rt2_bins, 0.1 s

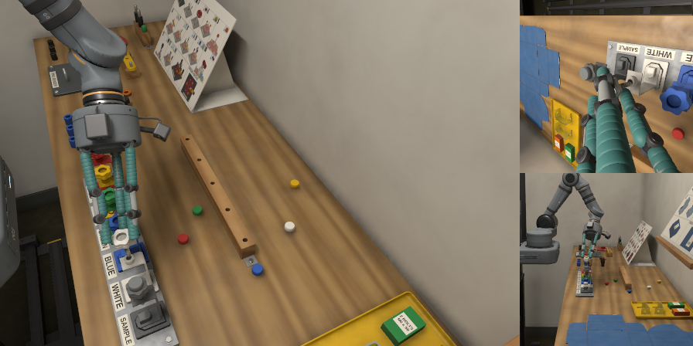R 313 -98 171, -17 -70 -69, -73 56 -39, 32. Base. Camera 318 -529 672, 36 63 -69, 89 -46 4

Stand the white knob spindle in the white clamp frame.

0 128 128 126 128 128 128 198 128 128 128
